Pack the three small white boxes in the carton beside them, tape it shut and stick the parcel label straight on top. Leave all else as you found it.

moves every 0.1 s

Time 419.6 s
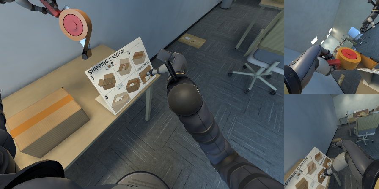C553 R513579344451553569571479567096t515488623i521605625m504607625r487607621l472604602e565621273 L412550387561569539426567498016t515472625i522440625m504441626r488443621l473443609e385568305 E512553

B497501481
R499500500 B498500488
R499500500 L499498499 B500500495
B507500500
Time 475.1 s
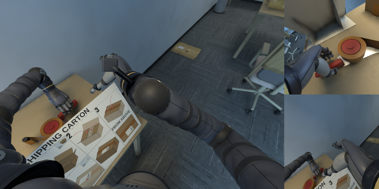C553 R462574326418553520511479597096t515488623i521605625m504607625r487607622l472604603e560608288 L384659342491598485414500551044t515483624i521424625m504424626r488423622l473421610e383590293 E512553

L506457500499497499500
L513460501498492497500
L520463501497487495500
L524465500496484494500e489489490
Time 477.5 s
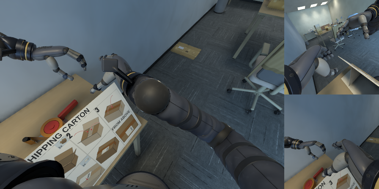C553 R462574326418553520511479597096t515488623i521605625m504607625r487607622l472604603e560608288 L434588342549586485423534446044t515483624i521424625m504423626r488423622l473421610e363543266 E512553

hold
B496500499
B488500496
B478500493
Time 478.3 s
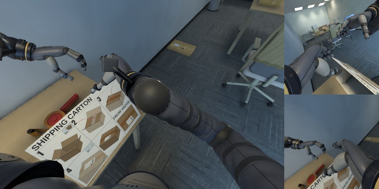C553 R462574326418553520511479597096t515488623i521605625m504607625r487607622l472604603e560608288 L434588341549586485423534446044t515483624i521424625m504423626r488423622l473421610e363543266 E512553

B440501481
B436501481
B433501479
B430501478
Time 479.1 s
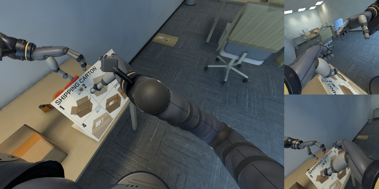C553 R462574326418553521511479597096t515488623i521605625m504607625r487607622l472604603e560608288 L434588342548586486423534446044t515483624i521424625m504423626r488423622l473421610e363543266 E512553

B441501480
B447501482
R500501502 L500500501 B453501486
B461501488
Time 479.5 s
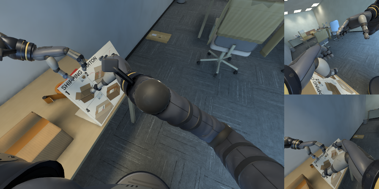C553 R462574326418553521511479597096t515488623i521605625m504607625r487607622l472604603e560608289 L434588342549586486423534446044t515483624i521424625m504423626r488423622l473421610e363542266 E512553

B469500491
B478500494
B488500496
B497500499
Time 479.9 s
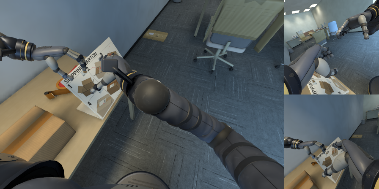C553 R462574326418553521511479597096t515488623i521605625m504607625r487607622l472604603e560608289 L434588342549586486423535446044t515483624i521424625m504423626r488423622l473421610e363542267 E512553

B501500506
B501500514
B500500522
B500500529
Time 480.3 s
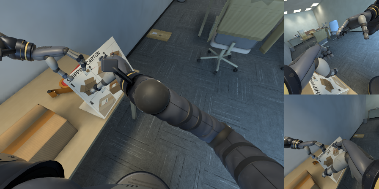C553 R462574326418553520511480597096t515488623i521605625m504607625r487607622l472604603e560608287 L434588341548586485423534446044t515483624i521424625m504423626r488423622l473421610e363542265 E512553

B500500537
R499500500 L499500500 B501500544
B501500551
B501500557
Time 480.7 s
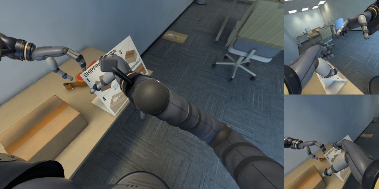C553 R462574326418553520511479597096t515488623i521605625m504607625r487607622l472604603e560608288 L434588341548586485423534446044t515483624i521424625m504423626r488423622l473421610e363542265 E512553

B500500562
B500500567
B500500572
R500499499 L500500499 B501500576
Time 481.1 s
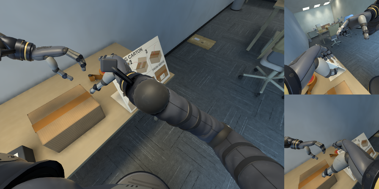C553 R462574326418553520511479597096t515488623i521605625m504607625r487607622l472604603e560608288 L434588341549586485423534446044t515483624i521424625m504423626r488423622l473421610e363542266 E512553

B501500579
B501500581
B501500583
R500500499 B501500584
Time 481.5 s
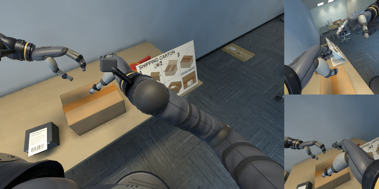C553 R462574325418553520511479597096t515488623i521605625m504607625r487607622l472604603e560608288 L434588341549586485423534446044t515483624i521424625m504423626r488423622l473421610e363542265 E512553

B500500585
B500500585
B501500583
B501500581
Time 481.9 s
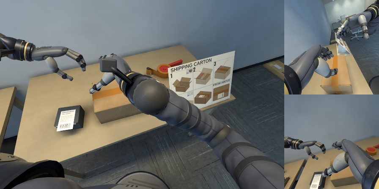C553 R462574326418553520511479597096t515488623i521605625m504607625r487607622l472604603e560608288 L434588341549586485423534446044t515483624i521424625m504423626r488423622l473421610e363542266 E512553

B501500579
B501500576
B501500571
B500500566
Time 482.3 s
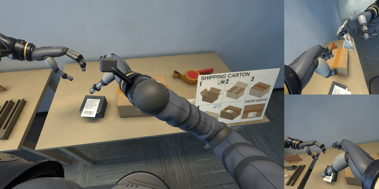C553 R462574325418553520511479597096t515488623i521605625m504607625r487607622l472604603e560608288 L434588341549586485423534446044t515483624i521424625m504423626r488423622l473421610e363542265 E512553

B500500561
B500500556
B501500549
R502500500 L501500501 B501500542
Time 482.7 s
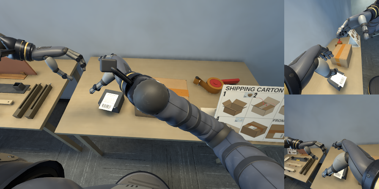C553 R462574326418553521511479597096t515488623i521605625m504607625r487607622l472604603e560608288 L434588341549586486423534446044t515483624i521424625m504423626r488423622l473421610e363542266 E512553

B500500536
B500500529
L501499499 B500500521
B500500512
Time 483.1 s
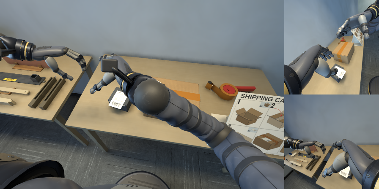C553 R462574326418553521511479597096t515488623i521605625m504607625r487607622l472604603e560608288 L434588341549586486423535446044t515483624i521424625m504423626r488423622l473421610e363542266 E512553

R502500501 L502500501
hold
hold
hold
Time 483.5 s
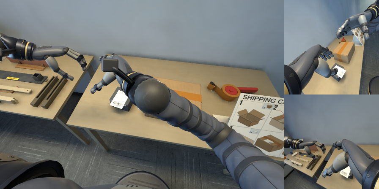C553 R462574326418553520511479597096t515488623i521605625m504607625r487607622l472604603e560608288 L434588342548586485423534446044t515483624i521424625m504423626r488423622l473421610e363543266 E512553

hold
hold
hold
hold
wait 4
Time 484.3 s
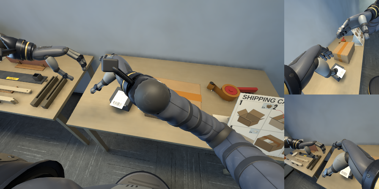C553 R462574326418553520511479597096t515488623i521605625m504607625r487607622l472604603e560608288 L434588342549586485423534446044t515483624i521424625m504423626r488423622l473421610e363543266 E512553

hold
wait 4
R512507508502502499500t500503501i500498501m500496500r500497500l500498501 L500520510502494503500r500501500e499511502
R525515516503504498500t500506502i500496501r500496500l500497502 L501541520504488505500t500499500m500501500e499520505
R531519520503505497500t500505501i500496501m500496500r500495500 L503550523506485506500i500501500e500522507
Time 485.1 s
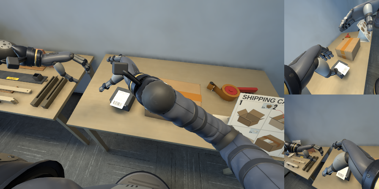C553 R469578330420554525514476596095t515492624i521601626m504603625r488603622l472602604e566609286 L434599347546589494428533439043t515482624i521424625m504424626r488423622l473421610e363547267 E512553

R531518519504506497500t500506501i500499500m501500500r500495500l500497502 L503551521507485506500i499500500r500501500l500501500
R530518517504506497500t500518503i500493502m500497501r500496500l500497502 L503552516509485506500t500496500i500502500m500501500
R530518515504505496500t500504500i500496500m500495500r500495500l500496502 L504553512511485505500t500499500m500502500r500502500
R531518514505504496500m500496500r500495500l500496502 L506552507512486504500t500495500i500503500l500501500
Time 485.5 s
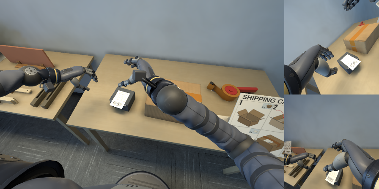C553 R482586338425556535520470593079t515503626i521595627m504599626r488597622l472597606e577612280 L435622355538591515440537429039t515480624i521426625m504426625r488425622l473422610e363557269 E512553

R532519513504504495500i500497498m500494499r500495500e528501484 L509550503513487503500t500500501i500501500
R532518511504505495500t500500499i500499499r500495500l500496502e527499485 L513546498515487501500t500497500i500502500m500501500l500501500
R531518509504504494500t500503500i500497500m500493500r500495500l500496502 L515540493516488500500t500501500i500499500r500501500l500502500
R531518507504504494500t500504500i500495500m500495500r500495500l500496502 L514534487516488499500i500500501
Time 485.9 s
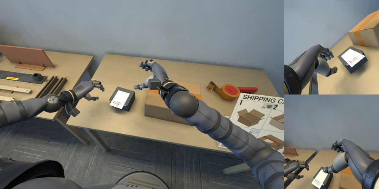C553 R496594343432560542523462590076t515501625i521593626m504592625r488590621l472592608e589612273 L440640354532586540452551429036t515478624i521427625m504427625r488426622l473424610e365572267 E512553

R532517506504504493500t500507500m500495500r500495500l500495501 L516526484517489497500t500501500i500501500m500501500r500501500e512553473
R532518504505503492500t500503500i500496500m500495500r500495500l500495501 L517521480517490495500i500501500
R532517503505502492500t500506500i500495500m500495500r500495500l500494500 L517517477516491494500
R532517502504502492500t500503500i500495500m500495500r500495500 L518513474516492493500
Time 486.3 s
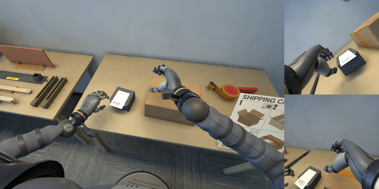C553 R510602345441564549522454586063t515507625i521586625m504586625r488584621l472584609e599611264 L447648347530571564467571438036t515479624i521428625m504428625r488427622l473425610e371594254 E512553

R532516501504502492500t500507500i500495500m500495500r500495500l500496500e523492481 L518510472516492492500
R531516499504502492500t500503500i500495500m500495500r500495500l500496500e522491481 L518507471516492491500
R530516498504502491500t500507500i500495500m500495500r500495500l500495500 L516505472515493492500
R529515497503501490500t500504500i500495500m500495500r500495500l500495500 L510503481509496495500
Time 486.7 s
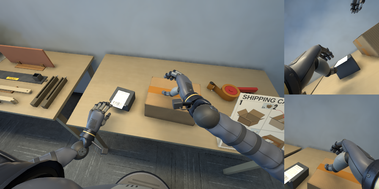C553 R524609345451568555517446582051t515514625i521580625m504580625r488578622l473579609e608608256 L454650335529551581482586452036t515479624i521428625m504428625r488427622l473425610e380607243 E512553

R529514496503500490500t500507500i500495500m500495500r500495500l500495500 L504501493
R529514495503500490500t500504500i500495500m500495500r500495500l500495500
R528514494503500489500t500504500i500495500m500495500r500495500l500495500 L500500501
R527512493503499489500t500504500i500495500m500495500r500496500l500496500
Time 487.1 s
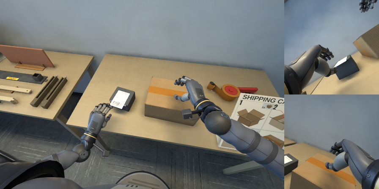C553 R537615343462572558508440580039t515519625i521573625m504573625r488571622l473573609e616603247 L455650335529550582483587453036t515479624i521428625m504428625r488427622l473425610e381608242 E512553

R527512492503498489500t499505500i500495500m500495500r500495500l500496500e517483482
R527511491503498489500t499505500i500495500m500495500l500497500e517482482
R526511491502498489500t500506500i500496500m500496500
R524511490502497488500t501510498i500495499m500498499
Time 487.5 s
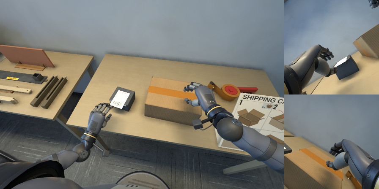C553 R548620339472575560495437577027t515526625i521567625m504567625r488567621l473569609e623596239 L455650335529550581483587453036t515479624i521428625m504428625r488427622l473425610e381608242 E512553

R523510489502497488500t502518495i500491498m500495499
R523509488502497488500t499500500i501500500m500499500
R521508488501496489500t499494502
R514505493500497493500t499491502i500504501m500502501
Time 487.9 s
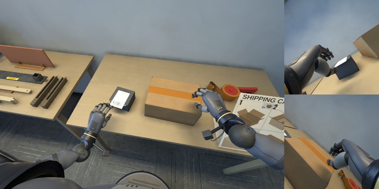C553 R558624334482578560480437575022t515529624i521566625m504566625r488567621l473569609e628589232 L455650335529550581483587453036t515479624i521428625m504428625r488427622l473425610e381608242 E512553

R505502498
hold
hold
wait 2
R500500501
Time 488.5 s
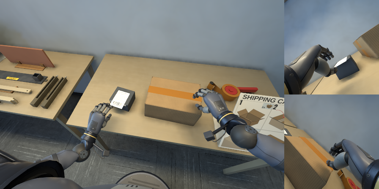C553 R558624334482578560480437575024t515527624i521566625m504567625r488567621l473569609e628588231 L455650335529550581483587453036t515479624i521428625m504428625r488427622l473425610e381608242 E512553

R499500501
hold
hold
R500500500
hold
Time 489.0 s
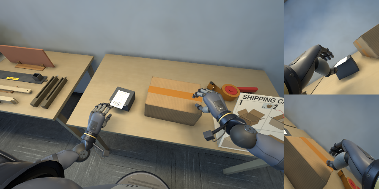C553 R558624335482578560480437575024t515527624i521566625m504567625r488567621l473569609e628588231 L455650335529550581483587453036t515479624i521428625m504428625r488427622l473425610e381608242 E512553

L502502505
L504507513
L506510518
L507511519500501500500
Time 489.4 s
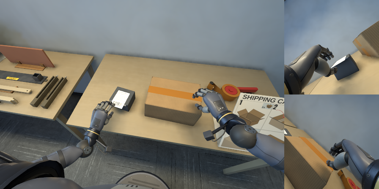C553 R558624335482578560480437575024t515527624i521566625m504567625r488567621l473569609e628588231 L457653340529550581483587453036t515479624i521428625m504428625r488427622l473425610e384611245 E512553

L507509517t500498500i500502500m500501500r500502500l500502500
L505506515t500492499i500504499m500502499
L504503513t500497500i500502500m500501500r500503500l500503500
L505501512t501489498i500506499m500504499
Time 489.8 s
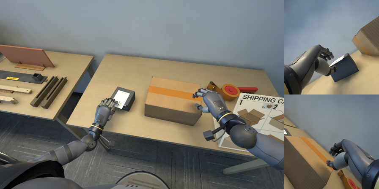C553 R558624335482578560480437575024t515527624i521566625m504567625r488567621l473569609e628588231 L459655347530550581483587453029t515474624i521431625m504429625r488429622l473427610e388615249 E512553

L504501509t500498500i500501500m500501500
Lt500503500i500499500
L500500501t499506501
Lt500499501i500503501m500503501r500505500l500504500
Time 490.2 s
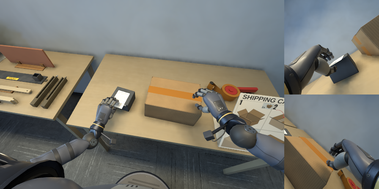C553 R558624335482578560480437575024t515527624i521566625m504567625r488567621l473569609e628588231 L460655349530550581483587453029t515475624i521431625m504430625r488430622l473428610e389616250 E512553

Lm500504500l500505500
Lt500495500i500505500m500505500r500506500l500505499
Lt500495500i500507500m500505500r500506500l500506499
Lt500496500i500506500m500505500r500506500l500505500
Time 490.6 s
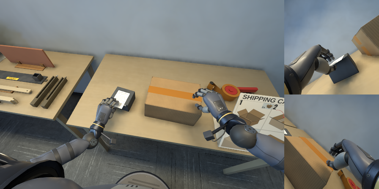C553 R558624335482578560480437575024t515527624i521566625m504567625r488567621l473569609e628588231 L460655349530550581483587453016t515469625i521438626m504437625r488438622l472436609e389616250 E512553

Lt500496500i500506500m500505500r500506500l500504500
Lt500495500i500507500m500505500r500506500l500505500
Lt499495500i500506500m500505500r500506500l500505500
Lt500495500i500507499m500505500r500506500l500505500
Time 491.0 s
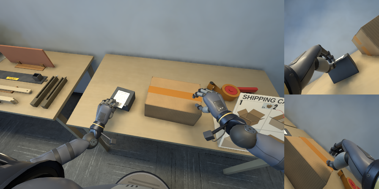C553 R558624335482578560480437575024t515527624i521566625m504567625r488567621l473569609e628588231 L460655349530550581483587453004t515463625i521446626m504443625r488446622l472442609e389616250 E512553

Lt500495500m500505500l500505500
Lt500495500i500502500m500505500l500505500
Lt500493497i499505498m500501499r500504499l500506500
Lt502479491i499513495m500504497
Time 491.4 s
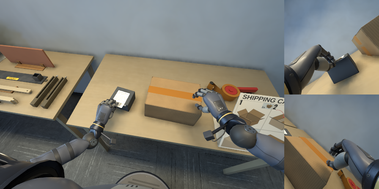C553 R558624335482578560480437575024t515527624i521566625m504567625r488567621l473569609e628588231 L460655349530550581483587453000t515460625i521448626m504447625r487449622l472448609e389616250 E512553

Lt504467482i498520490m500508495r501506497
Lt505464480i498521489m500508495r501506497
L500499499i497522489m501508496l501501500
L500492499e496496500
